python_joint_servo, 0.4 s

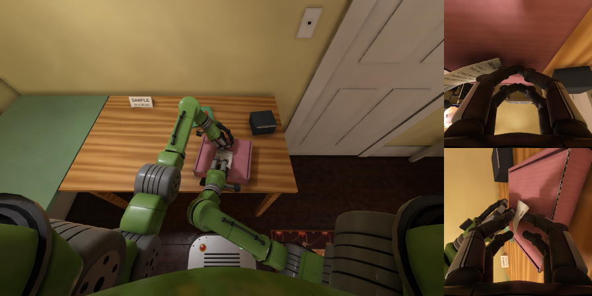R joints -64 -20 19 110 85 108 27, 418 -1 118, 86 -21 -46, -47 1 -88, 15, tips 19 -16 146, 18 16 146, -18 16 147, -18 -16 147. L joints -9 5 68 19 75 -113 -142, 544 -31 90, -10 -61 -79, 99 -16 0, 0, tips 18 5 145, 18 -5 145, -18 -5 145, -18 4 145. Torso joints 706. Base. Head 0 57. Camera 102 0 740, 54 0 -84, 0 -100 0
right.servo_j([-1.121, -0.345, 0.337, 1.923, 1.487, 1.887, 0.464])
right.gripper.move(0.015)
right.move_thumb(0.019, -0.016, 0.146)
right.move_index(0.018, 0.016, 0.146)
right.move_middle(-0.018, 0.016, 0.147)
right.move_ring(-0.018, -0.016, 0.147)
left.servo_j([-0.154, 0.093, 1.184, 0.339, 1.312, -1.970, -2.476])
left.gripper.move(0.000)
left.move_thumb(0.018, 0.005, 0.145)
left.move_index(0.018, -0.005, 0.145)
left.move_middle(-0.018, -0.005, 0.145)
left.move_ring(-0.018, 0.004, 0.145)
torso.move(0.706)
base.move(0.000, 0.000, 0.000)
head.move(0.000, 0.998)

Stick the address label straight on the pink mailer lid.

right.servo_j([-1.124, -0.343, 0.354, 1.914, 1.468, 1.905, 0.375])
right.gripper.move(0.016)
right.move_thumb(0.019, -0.015, 0.146)
right.move_middle(-0.018, 0.015, 0.146)
left.servo_j([-0.150, 0.097, 1.217, 0.330, 1.333, -2.006, -2.444])
left.move_thumb(0.018, -0.021, 0.129)
left.move_index(0.018, 0.033, 0.118)
left.move_middle(-0.018, 0.030, 0.120)
left.move_ring(-0.018, -0.030, 0.120)
head.move(0.002, 0.998)
